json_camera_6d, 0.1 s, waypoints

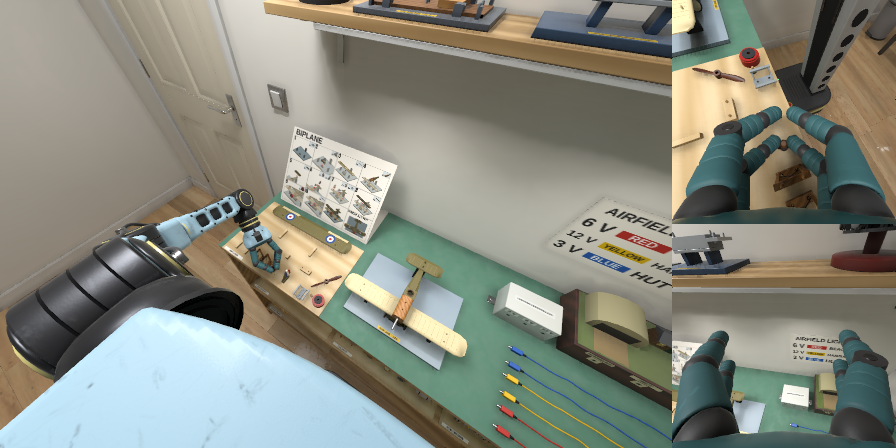R 469 18 164, 36 -52 78, 92 34 -20, 112, tips 19 -66 131, 19 66 131, -19 66 131, -19 -66 131. L -201 133 736, 40 89 20, -82 45 -35, 4, tips 19 10 131, 19 -10 131, -19 -11 131, -19 11 131. Base. Head 33 52. Camera 729, 0 -62 -79
{"right": {"position": [0.469, 0.018, 0.164], "rotation": [0.159, -0.785, -0.599, 0.919, 0.339, -0.200], "gripper": 0.112, "thumb": [0.019, -0.066, 0.131], "index": [0.019, 0.066, 0.131], "middle": [-0.019, 0.066, 0.131], "ring": [-0.019, -0.066, 0.131]}, "left": {"position": [-0.201, 0.133, 0.736], "rotation": [0.401, 0.020, -0.916, -0.823, 0.448, -0.351], "gripper": 0.004, "thumb": [0.019, 0.010, 0.131], "index": [0.019, -0.010, 0.131], "middle": [-0.019, -0.011, 0.131], "ring": [-0.019, 0.011, 0.131]}, "base": [0.000, 0.000, 0.000], "head": [0.576, 0.907]}

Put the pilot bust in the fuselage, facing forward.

{"right": {"position": [0.469, 0.018, 0.164], "rotation": [0.159, -0.784, -0.600, 0.919, 0.340, -0.200], "gripper": 0.112, "thumb": [0.019, -0.066, 0.131], "index": [0.019, 0.066, 0.131], "middle": [-0.019, 0.066, 0.131], "ring": [-0.019, -0.066, 0.131]}, "left": {"position": [-0.197, 0.122, 0.719], "rotation": [0.406, 0.020, -0.914, -0.819, 0.452, -0.354], "gripper": 0.004, "thumb": [0.019, 0.010, 0.131], "index": [0.019, -0.010, 0.132], "middle": [-0.019, -0.004, 0.128], "ring": [-0.019, 0.005, 0.129]}, "base": [0.000, 0.000, 0.000], "head": [0.576, 0.907]}
